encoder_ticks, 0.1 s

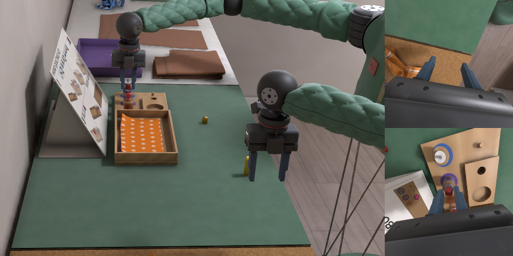R joints 88 53 -90 90 89 -88 -47, 857 -384 82, 0 0 -100, -99 12 0, 24. L joints 99 73 -92 118 -85 94 -52, 649 429 182, 0 0 -100, -99 11 0, 59. Torso joints 573. Camera 1134 1622 891, -22 -88 -43, -97 22 6
3049,2653,1028,3068,3055,1045,1517,24,3176,2884,1000,3387,1082,3120,1455,59,573

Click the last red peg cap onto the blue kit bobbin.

3051,2654,1030,3071,3056,1041,1518,30,3176,2884,1000,3387,1082,3119,1455,59,573
